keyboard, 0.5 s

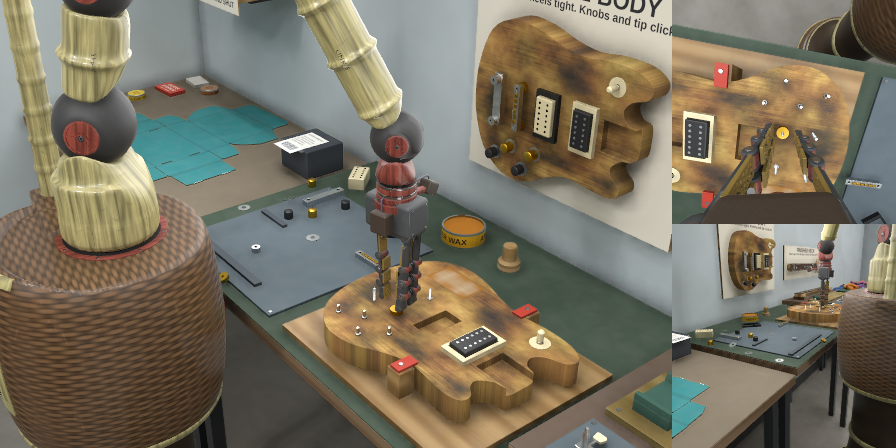R 83 773 1193, 0 100 0, -74 0 67, 31. Base. Camera 1695, -1 47 88, 100 2 0

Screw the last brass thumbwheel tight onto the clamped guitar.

> a37 r16 w22 q38 z6
